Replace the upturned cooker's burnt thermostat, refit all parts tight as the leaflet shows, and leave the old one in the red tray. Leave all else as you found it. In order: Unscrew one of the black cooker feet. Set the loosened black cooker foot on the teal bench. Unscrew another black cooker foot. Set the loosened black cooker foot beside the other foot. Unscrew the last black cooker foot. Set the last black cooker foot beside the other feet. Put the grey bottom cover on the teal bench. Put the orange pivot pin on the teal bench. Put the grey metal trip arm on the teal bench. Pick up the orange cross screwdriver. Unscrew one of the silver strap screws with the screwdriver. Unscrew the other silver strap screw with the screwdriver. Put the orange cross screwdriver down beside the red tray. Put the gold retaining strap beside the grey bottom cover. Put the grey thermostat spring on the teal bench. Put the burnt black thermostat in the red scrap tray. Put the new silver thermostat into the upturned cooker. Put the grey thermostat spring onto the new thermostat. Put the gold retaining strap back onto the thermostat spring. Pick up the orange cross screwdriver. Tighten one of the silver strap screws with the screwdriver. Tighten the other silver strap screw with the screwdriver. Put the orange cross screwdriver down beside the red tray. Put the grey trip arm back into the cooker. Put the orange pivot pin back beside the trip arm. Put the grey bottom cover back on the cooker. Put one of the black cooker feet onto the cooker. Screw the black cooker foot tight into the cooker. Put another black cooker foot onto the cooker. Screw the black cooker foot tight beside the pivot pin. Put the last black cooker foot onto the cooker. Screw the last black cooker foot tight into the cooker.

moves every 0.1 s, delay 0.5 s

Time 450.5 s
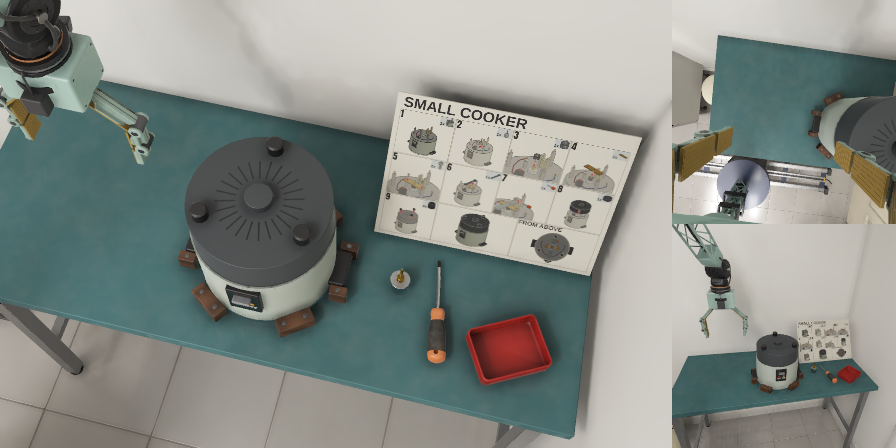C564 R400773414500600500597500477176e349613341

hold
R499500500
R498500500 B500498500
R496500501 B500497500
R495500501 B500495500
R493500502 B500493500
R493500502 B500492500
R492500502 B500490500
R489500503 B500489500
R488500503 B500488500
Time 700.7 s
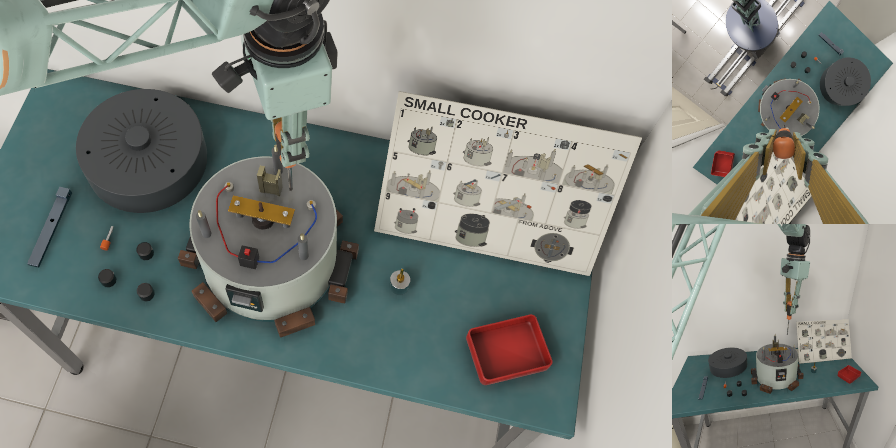C564 R485736393496600506473493596032e403613316

R529502483506529512500
R528505482505529513500
R527507482505529513500
R526510484505528514500
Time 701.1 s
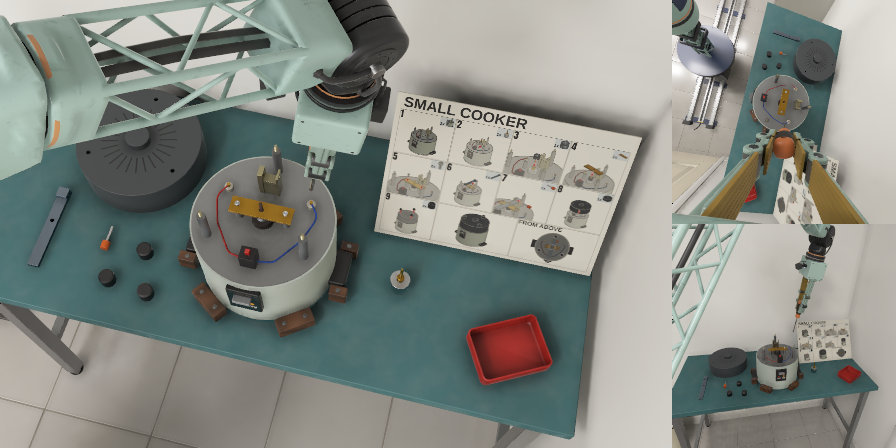C564 R496734386488597519520484597032e412615308

R526513484505527515500
R525516485504527517500
R523518485504527518500
R522521487504527518500
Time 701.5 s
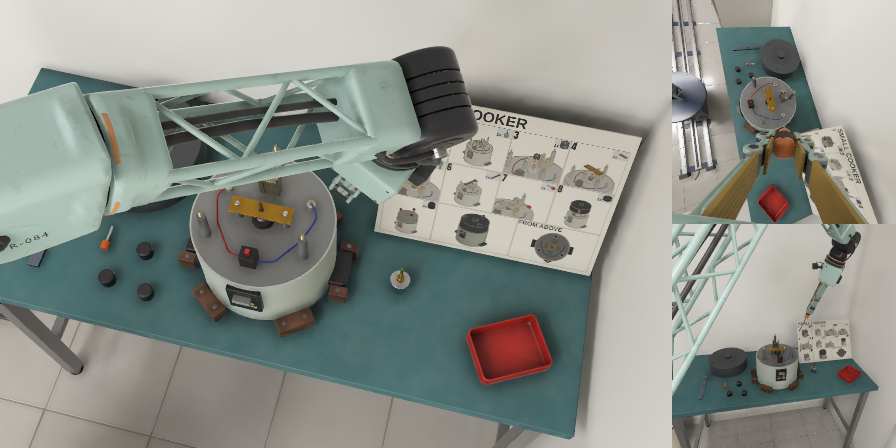C564 R508735379482593533562485577032e423620301

R521522487504526518500
R519525488504525520500
R517526489504524521500
R516527490504523521500
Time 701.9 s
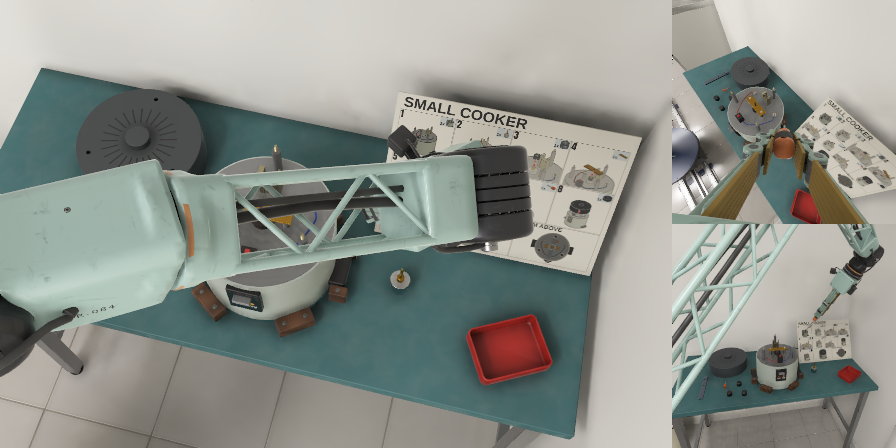C564 R519740372478586546590499544032e434626293

R514528491504523522500
R514529492503523523500
R512530492503522524500
R511530493503521524500
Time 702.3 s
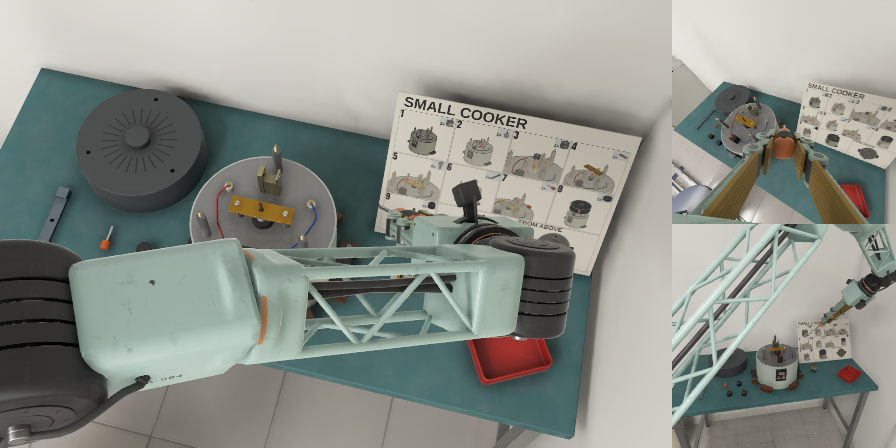C564 R528749367475577559596526508032e446636287

R509530494504520524500
R508531495504520525500
R508532494504519526500
R508532495503519526500
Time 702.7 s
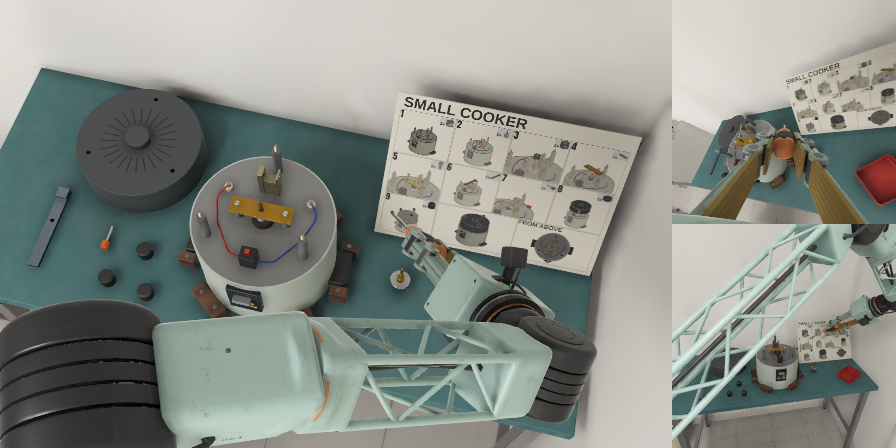C564 R534761363474565571580556479032e457647281

R507532496503518526500
R505532496504517526500
R505532497504517527500
R505532497504517528500
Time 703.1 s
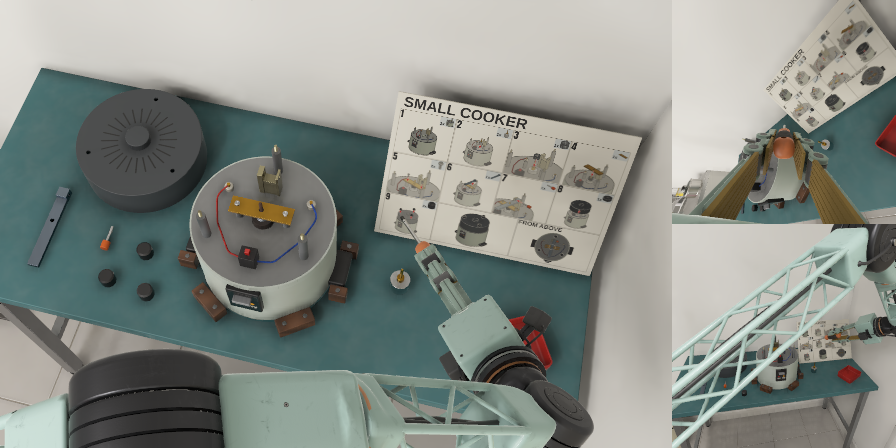C564 R538774360475552582545581462032e466660276

R505533497504516528500
R504533497504515527500
R504533498505515528500
R503533498505515528500
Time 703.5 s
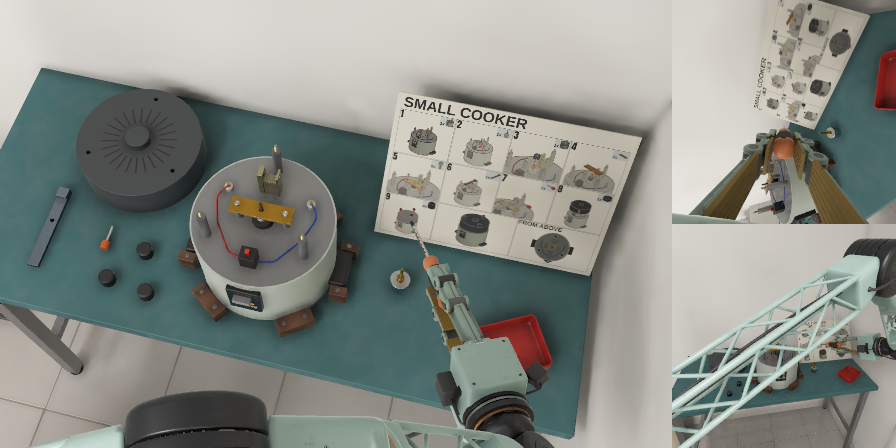C564 R541788359480539590499592460032e474673271

R503534498505514528500
R502534498505514528500
R502535499506513529500
R502535499506513529500
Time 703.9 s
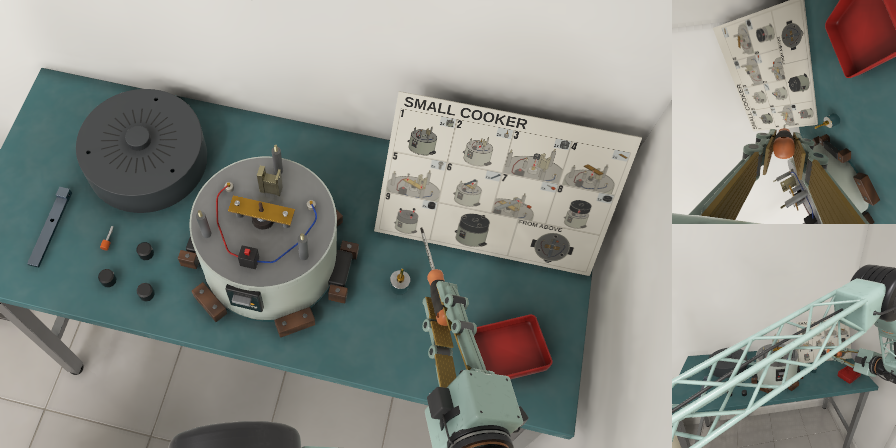C564 R544802357488526596453584471032e480687269

R502535499507513528500
R501535499507513528500
R501536500507512527500
R500536500504508518500
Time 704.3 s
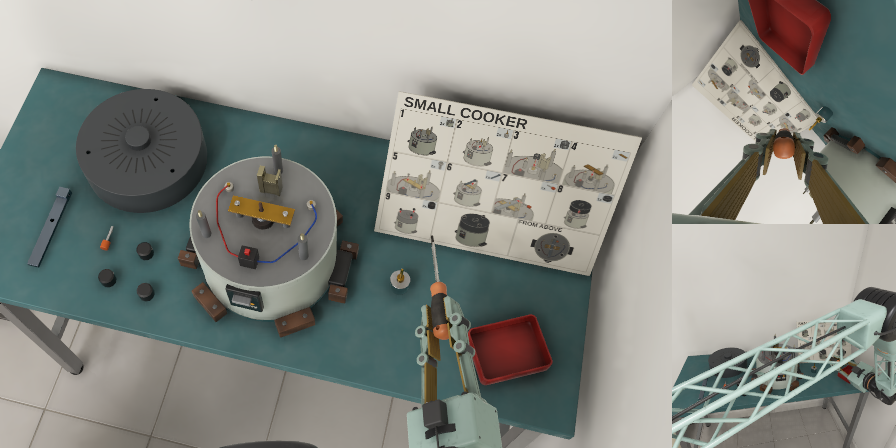C564 R545816357499516599419557490032e485701267

R500534500501504507500
R500526500
R500517500
R500507500
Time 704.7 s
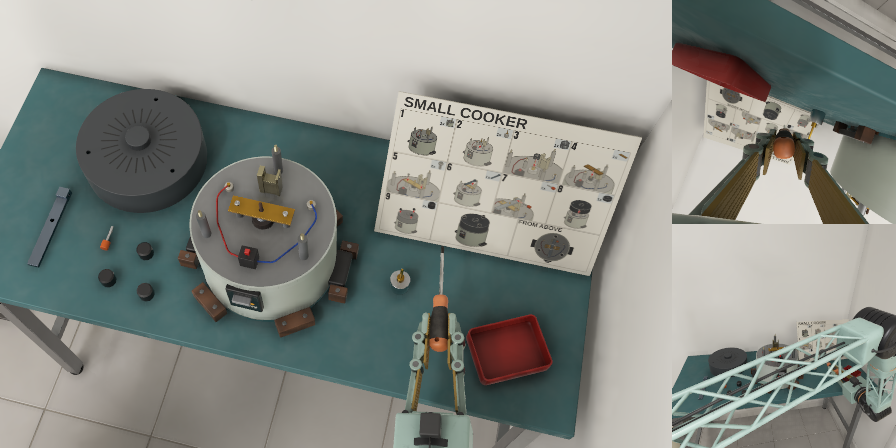C564 R546831356512509599402517511032e488716268

hold
hold
R500500500500500501510
hold
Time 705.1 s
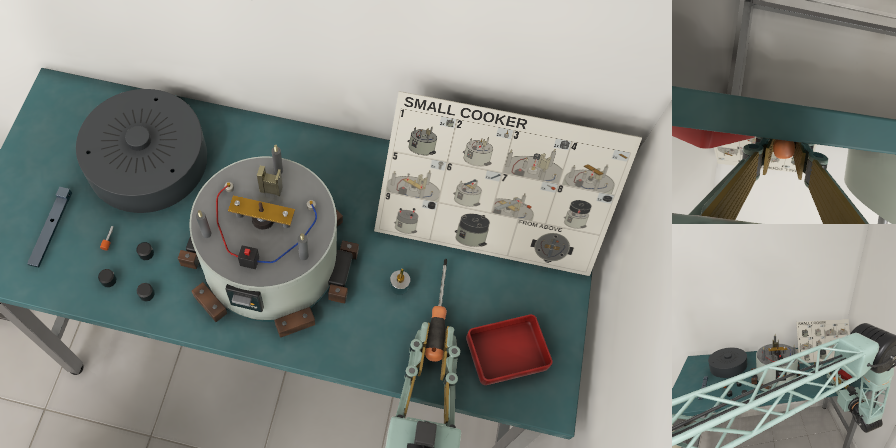C564 R546845356518507598402501518032e489729269

hold
hold
hold
hold
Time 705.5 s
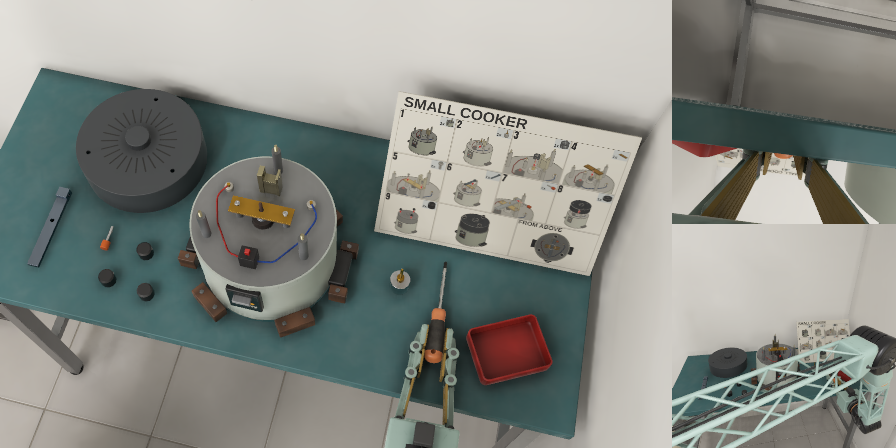C564 R546847356518508598402501518032e489730269

R500490500
R500481500
R500475500
R500475500499498499500
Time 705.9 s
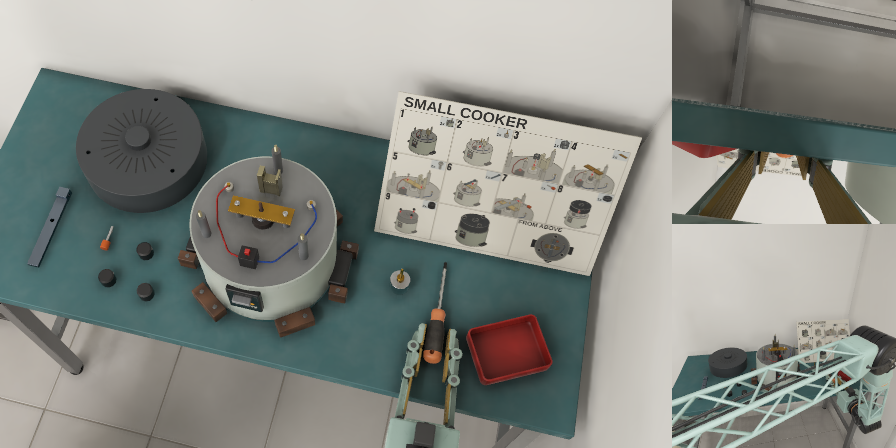C564 R546847356518507598402500518042e489730269

R499465501496494492500
R497455501492488485540
R494450502489484481540
R493451503487481478540
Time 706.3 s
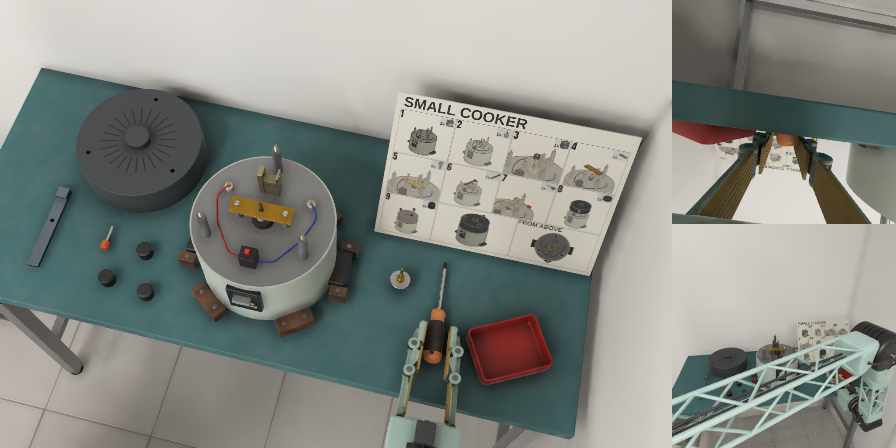C564 R546841356519507598402500519042e489726269

R491453505486480477540
R489455507486479477540
R485457508486479477540
R482459510486479477527
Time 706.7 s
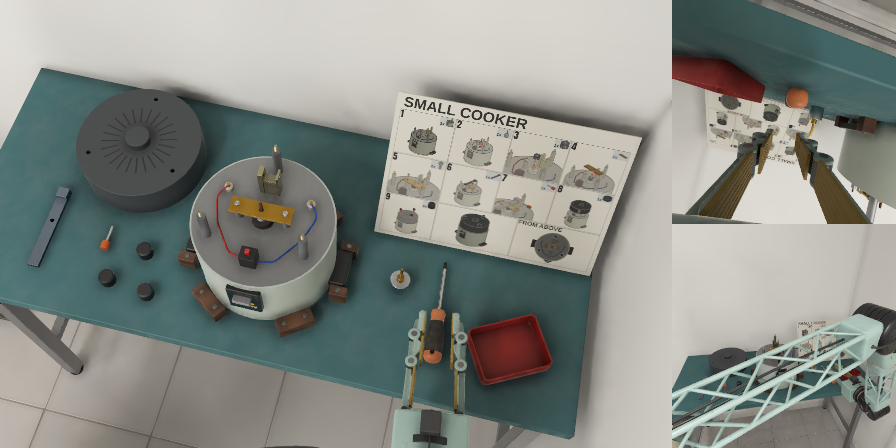C564 R545826357510513599402516508050e487711268

R479460512486478477500
R477463513486478478500
R474467515486477479500
R471470516486477479500
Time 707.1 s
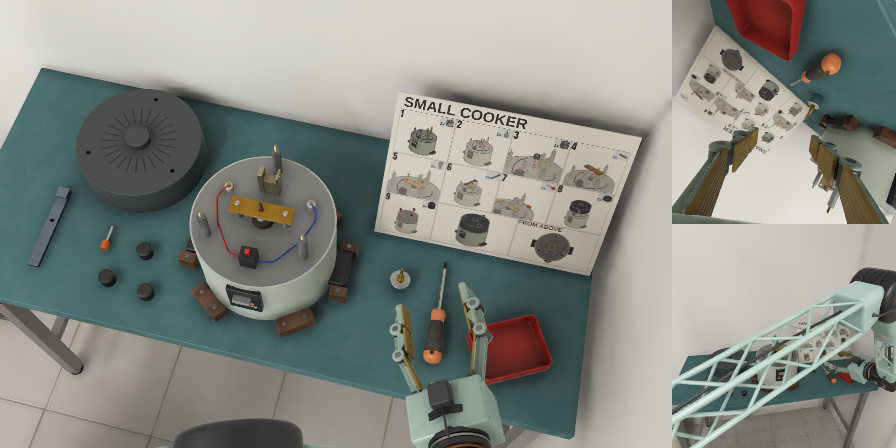C564 R541806359491532594414546476107e480687270

R469474518486476479500
R466476518487475480500
R465480519487474481500
R465483520488474481500
